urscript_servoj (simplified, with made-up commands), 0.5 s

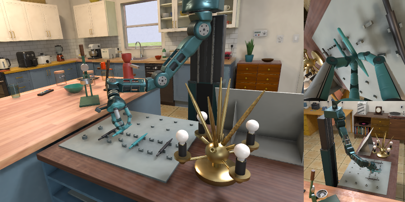R joints 45 38 59 65 -90 118, 535 -221 71, 18 46 -87, -84 -39 -38, 5, tips 0 -6 148, 16 9 153, -6 4 148. Torso joints 743. Base. Camera 1201 335 481, -82 -48 -31, -49 87 -6
servoj([0.7880, 0.6573, 1.0312, 1.1353, -1.5697, 2.0534])
rq_move(247)
set_thumb([0.000, -0.006, 0.148])
set_index([0.016, 0.009, 0.153])
set_middle([-0.006, 0.004, 0.148])
set_torso([0.743])
set_base([0.000, 0.000, 0.0000])

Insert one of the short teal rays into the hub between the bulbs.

servoj([0.7378, 0.5134, 1.4426, 1.1496, -1.6656, 1.9069])
rq_move(204)
set_thumb([0.000, 0.016, 0.131])
set_index([-0.025, -0.015, 0.116])
set_middle([0.022, -0.012, 0.121])
set_base([0.000, 0.000, 0.0001])
